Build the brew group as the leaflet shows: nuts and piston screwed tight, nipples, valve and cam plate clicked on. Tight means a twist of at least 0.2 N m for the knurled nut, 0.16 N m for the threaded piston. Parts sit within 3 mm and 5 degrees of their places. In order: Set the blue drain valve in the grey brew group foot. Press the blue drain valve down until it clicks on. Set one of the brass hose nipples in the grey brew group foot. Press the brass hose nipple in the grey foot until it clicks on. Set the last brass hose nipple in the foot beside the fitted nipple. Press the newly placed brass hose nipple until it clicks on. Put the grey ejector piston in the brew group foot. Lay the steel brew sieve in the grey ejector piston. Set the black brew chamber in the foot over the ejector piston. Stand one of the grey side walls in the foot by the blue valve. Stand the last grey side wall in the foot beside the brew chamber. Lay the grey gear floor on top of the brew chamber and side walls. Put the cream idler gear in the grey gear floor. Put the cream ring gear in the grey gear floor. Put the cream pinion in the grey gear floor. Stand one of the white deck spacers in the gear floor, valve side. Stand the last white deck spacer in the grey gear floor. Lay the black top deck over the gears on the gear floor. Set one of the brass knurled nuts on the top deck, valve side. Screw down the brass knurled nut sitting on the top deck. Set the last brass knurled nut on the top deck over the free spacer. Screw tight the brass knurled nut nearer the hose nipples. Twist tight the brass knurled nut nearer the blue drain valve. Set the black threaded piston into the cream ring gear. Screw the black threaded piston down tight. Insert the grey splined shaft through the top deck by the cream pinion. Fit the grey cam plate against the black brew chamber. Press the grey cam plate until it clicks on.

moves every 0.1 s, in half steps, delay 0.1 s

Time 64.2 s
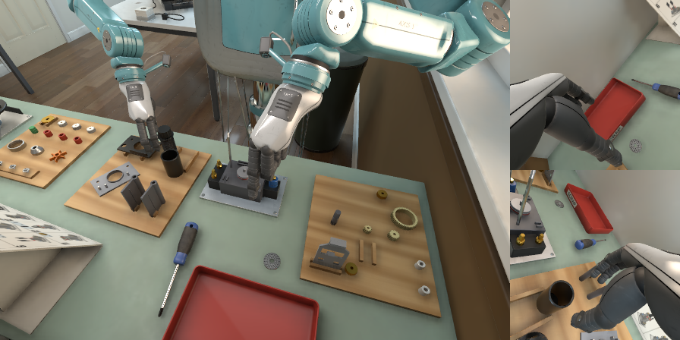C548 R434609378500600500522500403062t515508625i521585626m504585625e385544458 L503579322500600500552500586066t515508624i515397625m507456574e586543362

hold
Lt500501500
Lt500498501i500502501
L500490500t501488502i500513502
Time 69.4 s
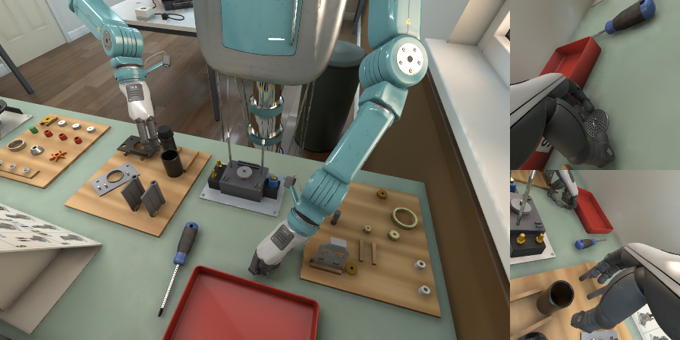C548 R434609378500600500522500403062t515508625i521585626m504585625e385544458 L507645310501600500579500561021t516479607i517430608m506456572e565560371

Lm500500497
Lm500500497
hold
R502502501 L500498500m500500497
R517510500 L500486500
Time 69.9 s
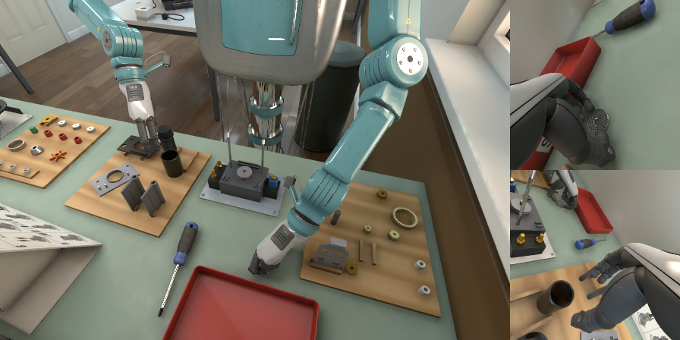C548 R434609378500600500522500403062t515508625i521585626m504585625e385544458 L507645310501600500579500561021t517479607i517430608m506456568e565560371

R533522503 L495470502
R534534501500502500500 L475448518502494501500i500505498m500499498
R523540501 L458434539502484501500
R510526502 L441434565500476500500
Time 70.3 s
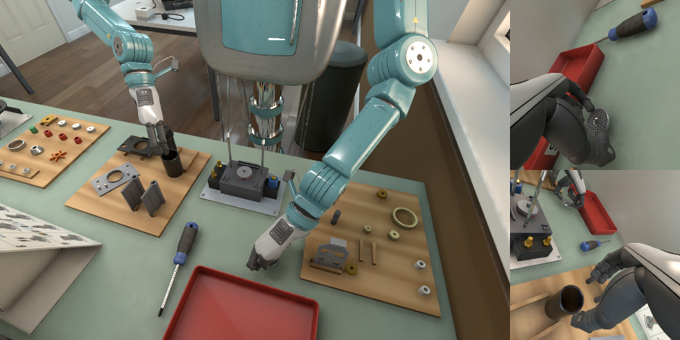C548 R439613379500600500522500402062t515508625i521585626m504585625e388549457 L505639312501600500578499562021t517479607i517430608m506456565e570560371

R502510501 L434440583500470500500
L440450599500468500500
L455456607498468499500
L470464615497468501500
